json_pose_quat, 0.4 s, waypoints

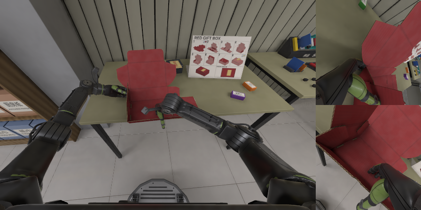R 458 -12 803, -13 -3 -99, 95 28 -13, 95, tips 15 -10 124, 21 97 126, 5 104 124, -12 94 121, -27 96 107. L 620 182 858, -19 -97 -17, -80 5 60, 96, tips 16 11 123, 21 -100 126, 4 -106 125, -13 -107 122, -28 -104 102. Base. Head 0 49. Camera 96 1 1334, 66 0 -75, 0 -100 0
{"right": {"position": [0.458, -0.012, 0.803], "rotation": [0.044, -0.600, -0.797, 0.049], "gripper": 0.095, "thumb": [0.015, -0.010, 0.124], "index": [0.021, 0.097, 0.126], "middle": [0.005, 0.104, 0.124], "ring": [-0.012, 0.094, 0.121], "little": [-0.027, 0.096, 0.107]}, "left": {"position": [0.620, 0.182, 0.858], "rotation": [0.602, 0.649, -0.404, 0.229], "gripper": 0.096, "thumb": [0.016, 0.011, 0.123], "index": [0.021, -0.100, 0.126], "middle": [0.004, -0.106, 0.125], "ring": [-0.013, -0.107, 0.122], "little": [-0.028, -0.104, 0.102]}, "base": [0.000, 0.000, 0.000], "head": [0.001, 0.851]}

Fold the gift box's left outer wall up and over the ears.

{"right": {"position": [0.464, -0.014, 0.789], "rotation": [0.059, -0.605, -0.790, 0.077], "gripper": 0.077, "thumb": [0.015, -0.002, 0.126], "index": [0.021, 0.095, 0.126], "middle": [0.004, 0.098, 0.125]}, "left": {"position": [0.621, 0.181, 0.857], "rotation": [0.602, 0.650, -0.403, 0.229], "gripper": 0.094, "thumb": [0.015, 0.008, 0.124], "index": [0.021, -0.097, 0.126], "ring": [-0.012, -0.106, 0.122]}, "base": [0.000, 0.000, 0.001], "head": [0.003, 0.851]}
